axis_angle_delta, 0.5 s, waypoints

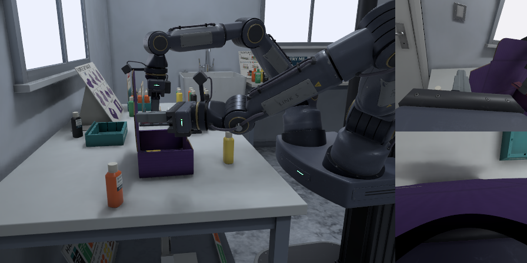R 622 -55 134, 7 0 -100, 0 -100 0, 43. L 661 188 190, 94 -35 -6, -35 -94 3, 0. Base. Camera 663 909 353, -17 -95 -27, -98 18 0

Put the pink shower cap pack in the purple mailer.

right position: 0.0 0.0 -7.0; rotation: -0.33 -0.11 -0.94 0.1; gripper: 3.5
left position: 0.0 0.0 0.0; gripper: 0.0
base: 0.0 0.0 0.0
